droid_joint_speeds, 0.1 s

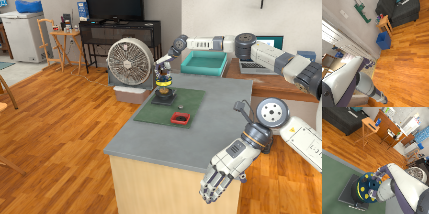R joints -39 102 24 41 105 -50 4, 439 -853 161, 0 0 -100, 69 -72 0, 29, tips 16 24 124, 24 67 126, 6 68 125, -10 43 56, -22 42 51. L joints 83 20 -62 92 49 -98 58, 623 48 219, 0 0 -100, -100 0 0, 96, tips 15 12 123, 21 -106 124, 4 -106 125, -13 -107 122, -28 -104 102. Torso joints 614. Base. Camera 940 478 729, -30 -83 -47, -93 36 -4

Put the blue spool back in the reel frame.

[0.00, -0.09, -0.05, 0.15, -0.08, 0.12, 0.11, 0.86, -0.001, -0.010, 0.001, 0.000, 0.000, 0.000, 0.000, 0.000, 0.000, 0.000, 0.000, 0.000, 0.000, 0.000, 0.000, 0.00, 0.00, 0.00, 0.00, 0.00, 0.00, 0.00, 0.00, 0.000, 0.000, 0.000, 0.000, 0.000, 0.000, 0.000, 0.000, 0.000, 0.000, 0.000, 0.000, 0.000, 0.000, 0.000, -0.001, 0.000, 0.000, 0.00]
